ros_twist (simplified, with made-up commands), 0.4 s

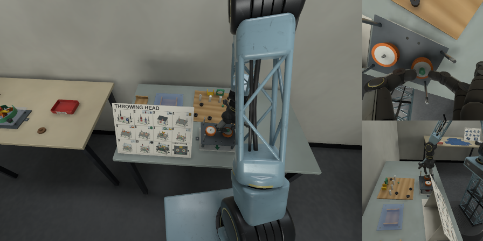R 526 -135 933, 0 -3 -100, 16 -99 3, 25, tips 0 -26 158, 30 124 157, 0 23 161, -30 125 157. Base. Camera 15 194 1714, 61 -8 -79, -12 -99 0

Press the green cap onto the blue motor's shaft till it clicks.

twist: {linear: {x: 0.000, y: -0.001, z: 0.020}, angular: {x: 0.07, y: 0.01, z: 0.00}}
gripper: {position: 0.025}
thumb: {thumb_x: 0.000, thumb_y: 0.000, thumb_z: 0.000}
index: {index_x: 0.000, index_y: 0.000, index_z: 0.000}
middle: {middle_x: 0.000, middle_y: 0.000, middle_z: 0.000}
ring: {ring_x: 0.000, ring_y: 0.000, ring_z: 0.000}
cmd_vel: {linear: {x: 0.000, y: 0.000}, angular: {z: 0.000}}
